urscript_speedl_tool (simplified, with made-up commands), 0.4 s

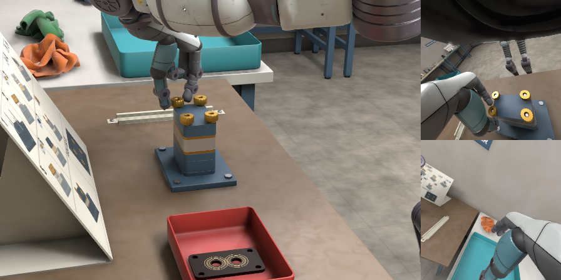R 57 140 1795, 0 100 0, -99 0 -13, 119, tips 21 -14 152, 30 130 154, 6 130 155. L -58 452 1228, 0 100 0, -68 0 -73, 18, tips 20 -30 153, 23 -84 154, 9 -53 86. Camera 585, 0 40 92, 100 -1 0

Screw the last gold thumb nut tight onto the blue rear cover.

right: speedl(in_tool([0.000, 0.000, 0.000, 0.00, 0.00, 0.00]), a=5)
right: rq_move(0)
right: set_thumb([0.000, 0.000, 0.000])
right: set_index([0.000, 0.000, 0.000])
right: set_middle([0.000, 0.000, 0.000])
left: speedl(in_tool([-0.003, 0.003, 0.000, 0.00, 0.00, -0.97]), a=5)
left: rq_move(221)
left: set_thumb([0.002, -0.006, 0.001])
left: set_index([0.000, 0.003, 0.002])
left: set_middle([0.000, -0.001, 0.008])
